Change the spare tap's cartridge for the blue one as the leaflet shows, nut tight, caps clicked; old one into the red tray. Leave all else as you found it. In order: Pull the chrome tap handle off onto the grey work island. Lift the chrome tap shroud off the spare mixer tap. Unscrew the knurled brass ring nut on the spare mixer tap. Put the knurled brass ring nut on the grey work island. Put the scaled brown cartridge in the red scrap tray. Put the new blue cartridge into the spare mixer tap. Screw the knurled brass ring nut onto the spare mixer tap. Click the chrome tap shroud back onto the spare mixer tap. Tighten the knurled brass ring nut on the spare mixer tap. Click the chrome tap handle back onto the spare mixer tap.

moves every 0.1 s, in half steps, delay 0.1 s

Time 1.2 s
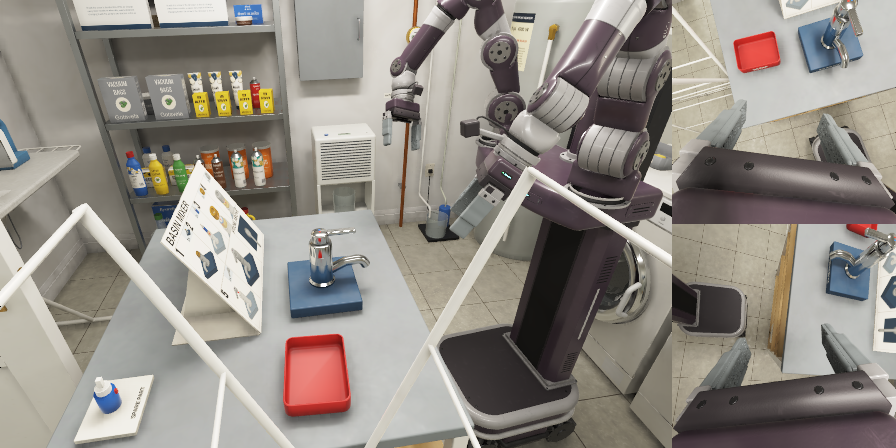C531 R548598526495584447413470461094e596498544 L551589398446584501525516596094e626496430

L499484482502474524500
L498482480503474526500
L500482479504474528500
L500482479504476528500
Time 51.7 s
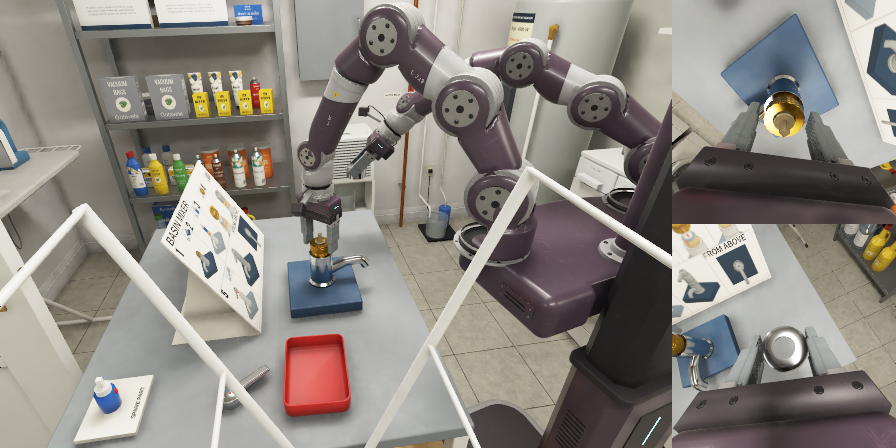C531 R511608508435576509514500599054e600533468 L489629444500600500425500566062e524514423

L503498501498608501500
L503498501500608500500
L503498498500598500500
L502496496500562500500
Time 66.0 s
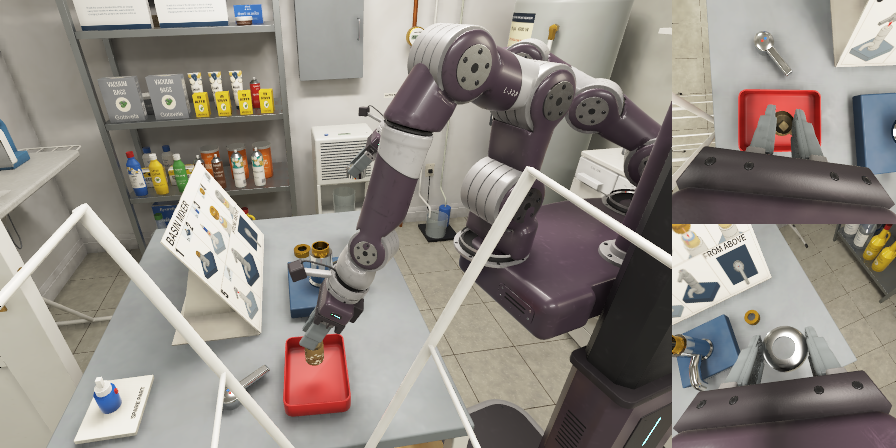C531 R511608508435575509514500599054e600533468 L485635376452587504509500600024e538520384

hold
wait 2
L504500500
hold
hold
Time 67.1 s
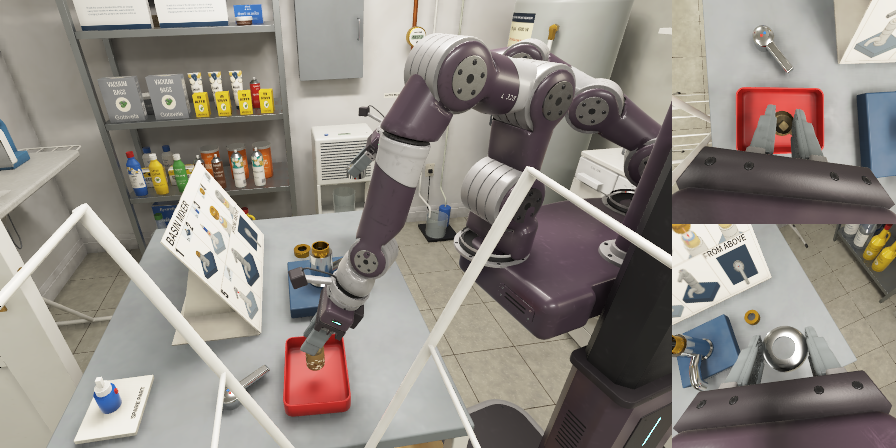C531 R511608508435575509514500599054e600533468 L485640377452588505509500600024e537523383

L502536499
L504524500
L504514500
L502508499
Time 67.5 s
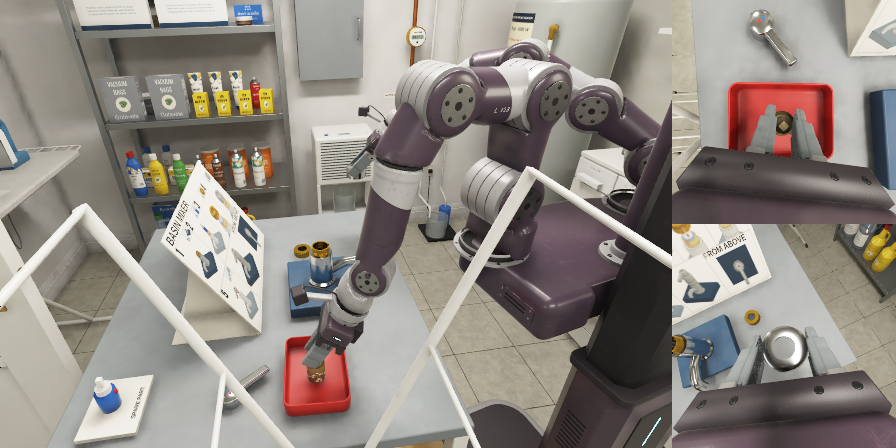C531 R511608508435576509514500599054e600533468 L485648377452588505509500600024e534531382

L502504499
hold
hold
L502502499500500500527
hold
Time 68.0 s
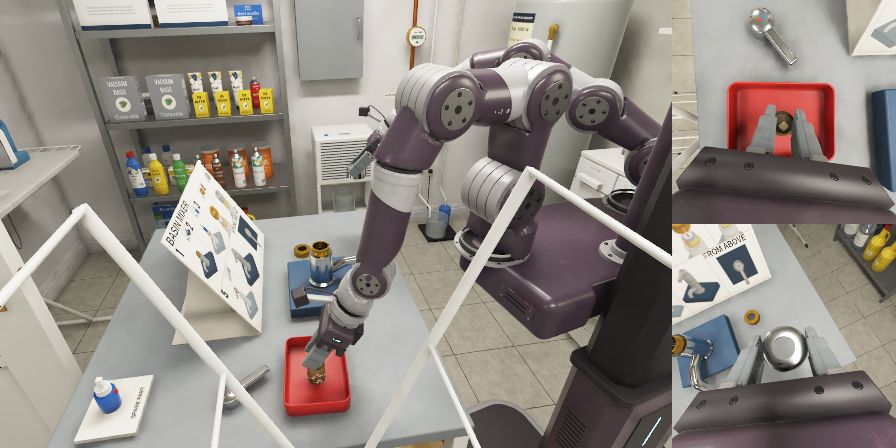C531 R511608508435575509514500599054e600533468 L485649377452587504509500600024e534532382

hold
hold
L504490500500500500512
L509478499
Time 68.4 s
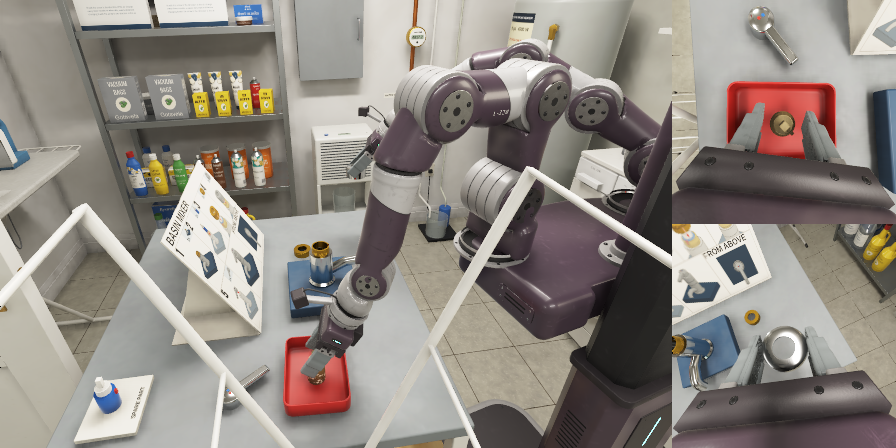C531 R511608508435576509514500599054e600533468 L485649376452588504509500600051e534532382

L501460497
L487446494501496502500
L459444489499492503500
L427454487499488503500
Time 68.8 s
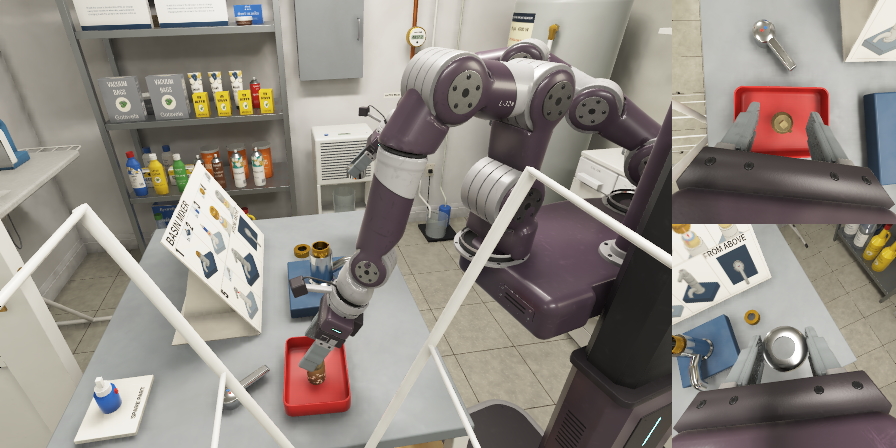C531 R511608508435575509514500599054e600533468 L484641376451587504508500600063e536526383

L405464484498484504500
L395474482497480506500
L392482482498478508500
L392486482499478510500
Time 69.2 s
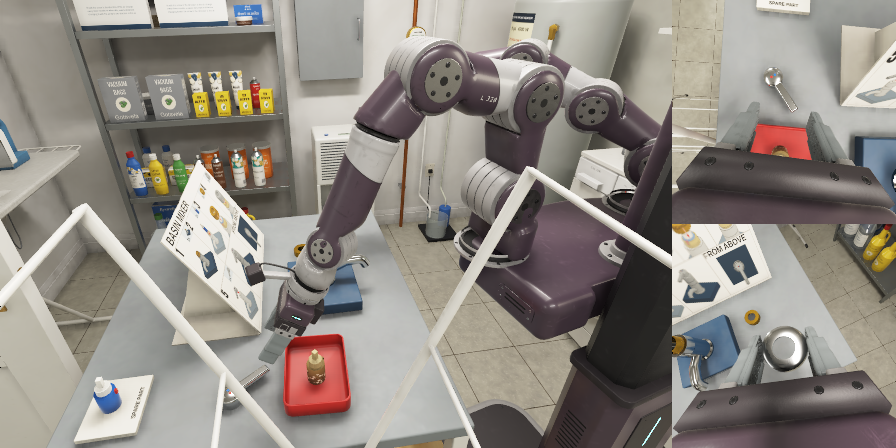C531 R511608508435575509514500599054e600533468 L464634373449586496496502600063e529524385

L394488481499476510500
L397492481497476511500
L394494481497476511500
L392494482498478513500
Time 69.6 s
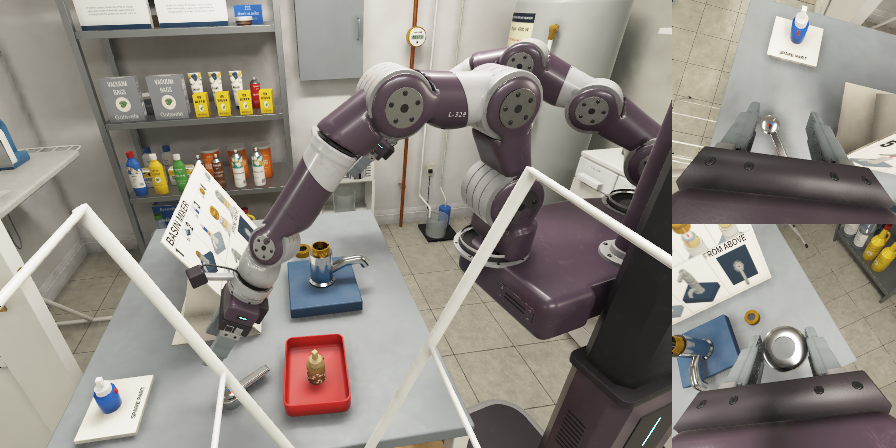C531 R511608508435575509514500599054e600533468 L440633369446583486478502598063e519534387

L392496482498480513500
L395498482497480511500
L397500481497482511500
L405500484499488510500
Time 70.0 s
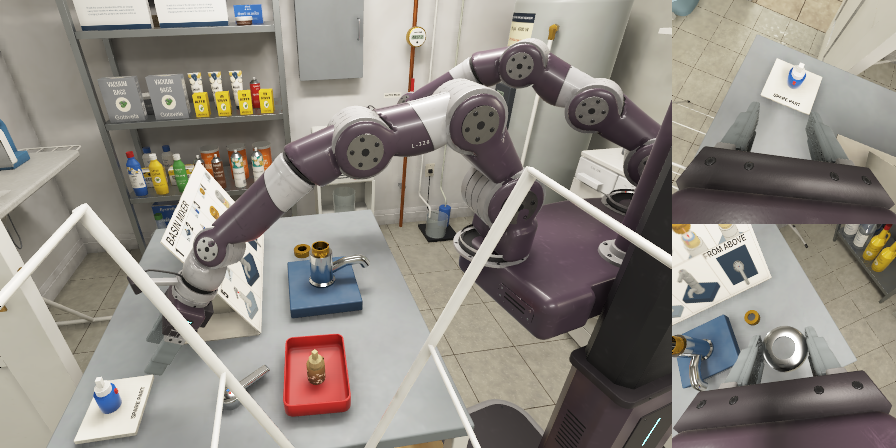C531 R511608508435575509514500599054e600533468 L416633366443579476463501593063e507549388

L423500487498492508500
L450500490499496505500
L474498494500498504500
hold
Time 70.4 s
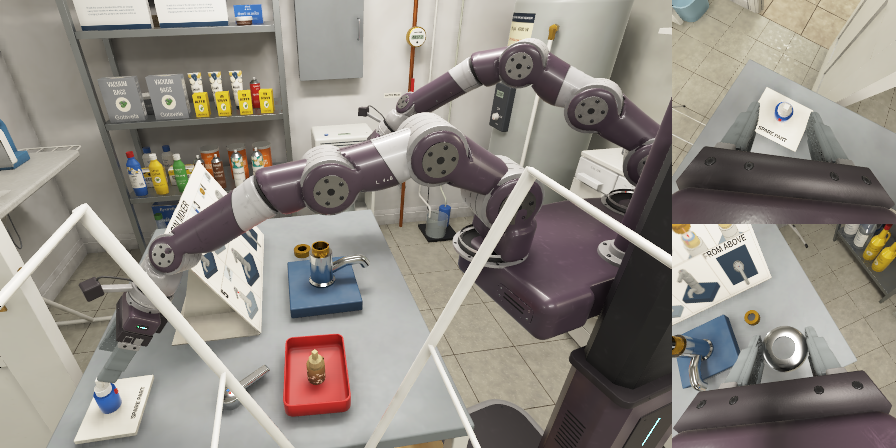C531 R511608508435576509514500599054e601533468 L399634364442576472456500590063e497562388

hold
hold
hold
L498508497
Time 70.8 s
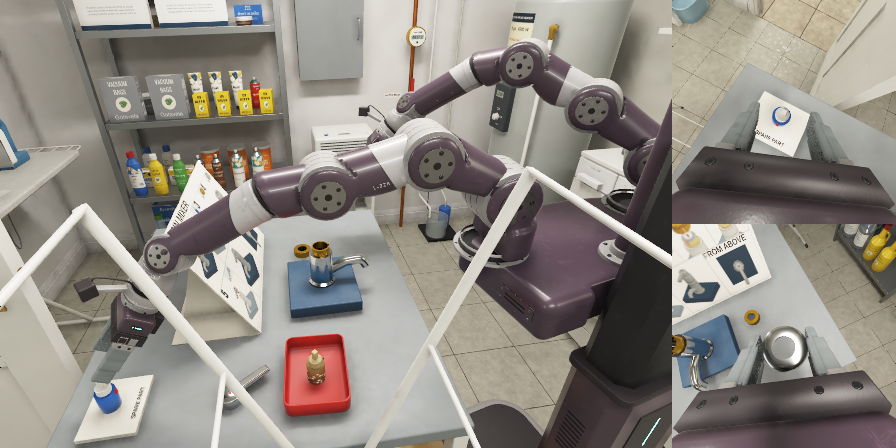C531 R511608508435575509514500599054e601533468 L398634364441576471456500590063e496563388

L492518493
L486532492
L483542491
L486538492
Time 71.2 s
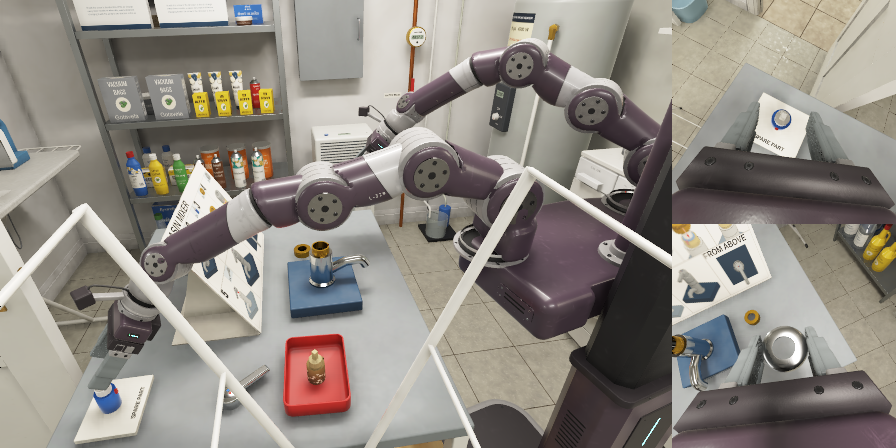C531 R511608508435575509514500599054e600533468 L395638363441576472456500590063e494569387

L492528493
L498518497
L501510497
L502502499
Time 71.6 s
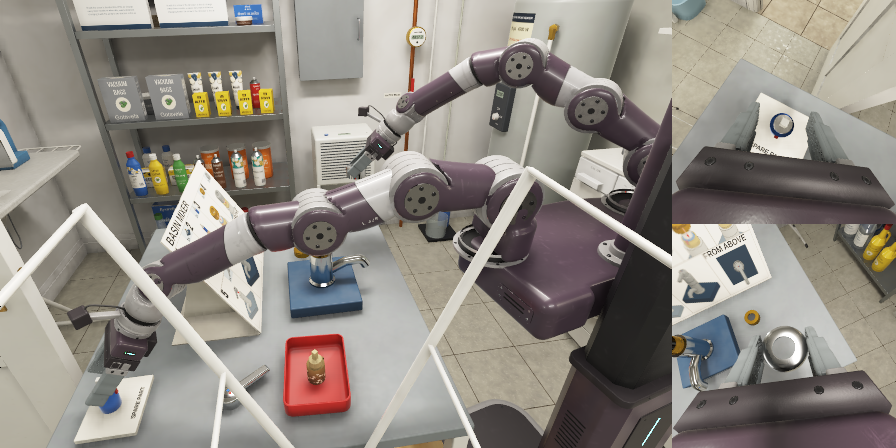C531 R511608508435576509514500599054e601533468 L392646362442576472456500590063e492579386

hold
hold
L504496500498500501460
L504496500500500500460
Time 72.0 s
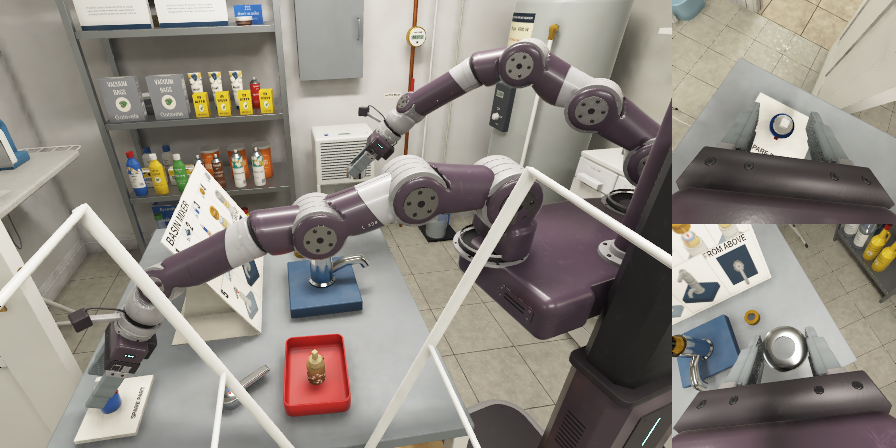C531 R511608508435576509514500599054e601533468 L392647361441576471456500590063e492581386

L504496500500500500460
L504498500500500500467
hold
hold
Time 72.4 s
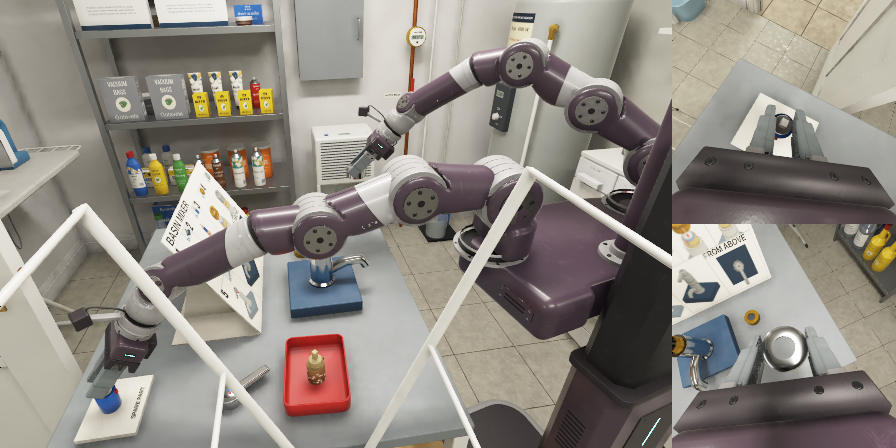C531 R511608508435576509514500599054e601533468 L392646362441576471456500590024e492581386

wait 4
L506496499
hold
hold
hold
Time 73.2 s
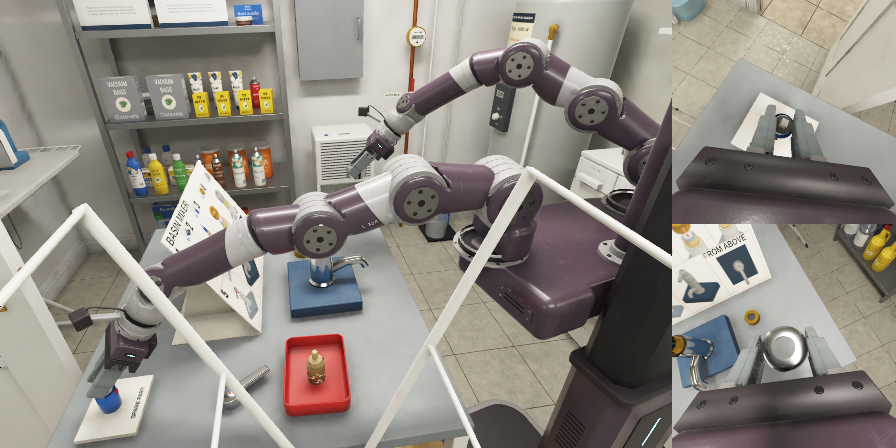C531 R511608508435576509514500599054e600533468 L392646362441576471456500590024e492580386

L506484499
L512470497
L532452495
L555442496
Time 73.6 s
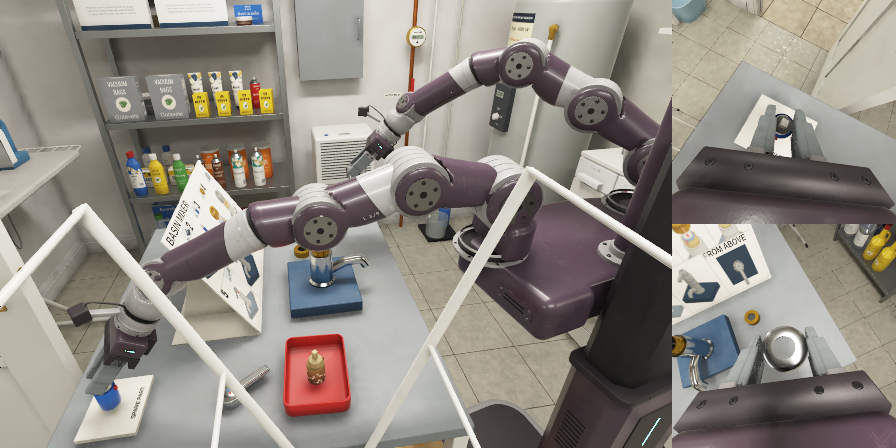C531 R511608508435576509514500599054e601533468 L394643361441575471456500590024e493576386

L573434502
L585434511
L588438520e565418516
Re499504498 L589444529e572430521
